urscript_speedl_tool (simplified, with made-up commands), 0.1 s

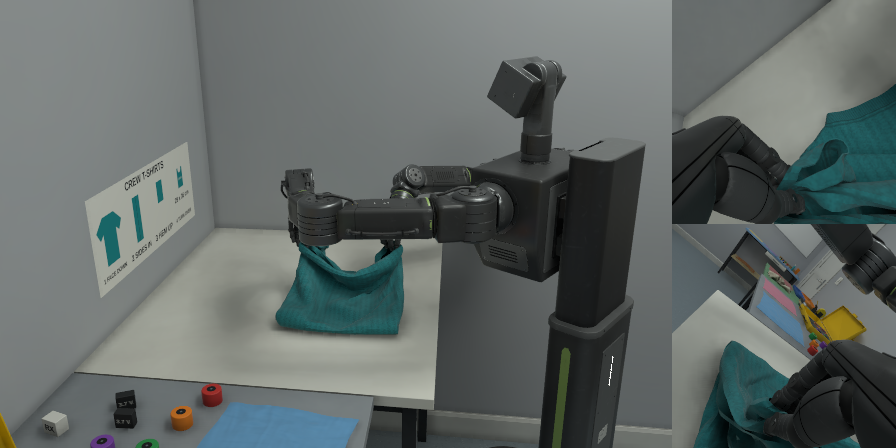R 138 639 1578, -12 96 -26, -39 -29 -87, 0, tips 12 32 105, 18 41 105, 4 40 106, -11 38 102, -23 39 92. L -93 640 1619, 1 99 -16, 7 -16 -99, 0, tips 12 -31 105, 18 -43 106, 1 -43 106, -11 -39 102, -23 -40 92. Base. Camera 775, -1 34 94, 100 3 0

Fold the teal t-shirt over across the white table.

right: speedl(in_tool([-0.010, -0.035, 0.021, 0.00, 0.00, 0.00]), a=5)
right: rq_move(255)
right: set_thumb([0.000, 0.000, 0.000])
right: set_index([0.000, 0.000, 0.000])
right: set_middle([0.000, 0.000, 0.000])
right: set_ring([0.000, 0.000, 0.000])
right: set_little([0.000, 0.000, 0.000])
left: speedl(in_tool([0.005, -0.028, 0.032, -0.07, 0.00, 0.01]), a=5)
left: rq_move(255)
left: set_thumb([0.000, 0.000, 0.000])
left: set_index([0.000, 0.000, 0.000])
left: set_middle([0.000, 0.000, 0.000])
left: set_ring([0.000, 0.000, 0.000])
left: set_little([0.000, 0.000, 0.000])
set_base([0.000, 0.000, 0.00])
